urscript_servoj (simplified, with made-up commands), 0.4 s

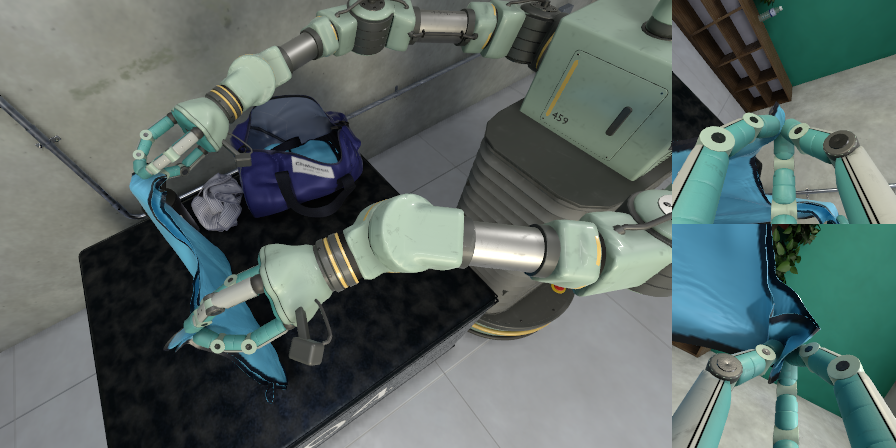R joints 103 31 -106 47 -46 10 146, 865 -257 487, 94 33 -11, 10 3 99, 1, tips 0 -9 149, 5 6 147, -5 6 147. L joints 101 6 -95 45 -149 36 61, 867 24 493, 96 -21 -17, 20 10 97, 0, tips 0 5 147, 11 -6 147, -6 -3 147. Torso joints 213. Camera 766 204 834, -22 -50 -83, -85 52 -9
right: servoj([1.8027, 0.5359, -1.8493, 0.8253, -0.8100, 0.1668, 2.5451])
right: rq_move(253)
right: set_thumb([0.000, -0.009, 0.149])
right: set_index([0.005, 0.006, 0.147])
right: set_middle([-0.005, 0.006, 0.147])
left: servoj([1.7695, 0.1040, -1.6559, 0.7833, -2.6059, 0.6216, 1.0629])
left: rq_move(255)
left: set_thumb([0.000, 0.005, 0.147])
left: set_index([0.011, -0.006, 0.147])
left: set_middle([-0.006, -0.003, 0.147])
set_torso([0.213])

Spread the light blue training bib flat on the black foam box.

right: servoj([1.8526, 0.5954, -2.0250, 1.0134, -0.5316, 0.0127, 2.4492])
right: rq_move(255)
right: set_thumb([0.000, 0.006, 0.141])
right: set_index([-0.005, -0.003, 0.139])
right: set_middle([0.005, -0.002, 0.140])
left: servoj([1.7897, 0.1686, -1.6932, 0.9527, -2.6584, 0.7338, 1.1206])
left: rq_move(218)
left: set_thumb([0.000, -0.016, 0.134])
left: set_index([-0.015, 0.008, 0.129])
left: set_middle([0.019, 0.011, 0.127])
